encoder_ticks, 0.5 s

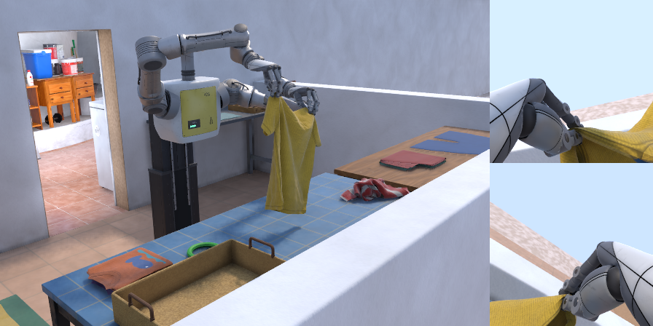R joints 119 59 -87 93 -111 69 -110, 708 -118 563, 38 -2 -92, 92 -7 38, 0, tips 17 41 135, 26 54 136, 9 55 137, -11 51 132. L joints 59 47 -44 128 13 -88 90, 678 118 459, 59 -28 -75, -80 -24 -54, 0, tips 17 -44 134, 27 -55 136, 3 -50 134, -11 -50 130. Torso joints 782. Base. Camera 1850 -1432 810, -68 68 -28, 71 70 -3
3404,2725,1052,3101,790,2832,794,0,17,41,135,26,54,136,9,55,137,-11,51,132,2714,2581,1543,3510,2192,1046,3074,0,17,-44,134,27,-55,136,3,-50,134,-11,-50,130,782,0,0,2048

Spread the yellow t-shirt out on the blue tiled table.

3376,2760,1065,3112,797,2752,723,0,22,81,114,18,31,124,5,40,129,-11,51,132,2815,2643,1566,3449,2395,1090,2913,0,22,-81,114,19,-31,124,5,-42,129,-11,-51,131,781,0,0,2048
